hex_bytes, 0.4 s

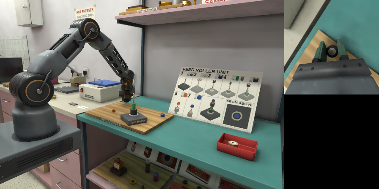R -96 289 1111, -9 78 62, 99 -1 15, 31. Base. Camera 1208, 0 23 97, 100 -2 0

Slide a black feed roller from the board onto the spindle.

94E8283F8800800800FFB800800800
